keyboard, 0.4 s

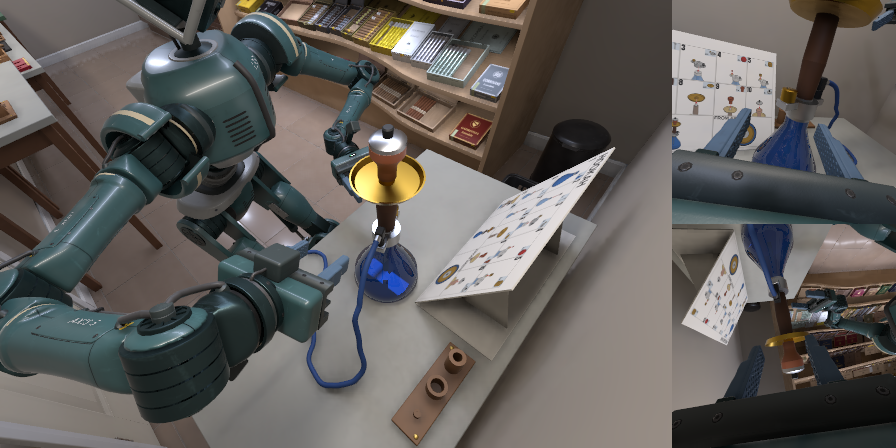R -59 339 223, 40 54 74, -88 0 47, 50. L 30 519 517, 43 1 -91, -91 1 -42, 76. Base. Camera 722, -9 77 63, 99 11 0

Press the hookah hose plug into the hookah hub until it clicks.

esc
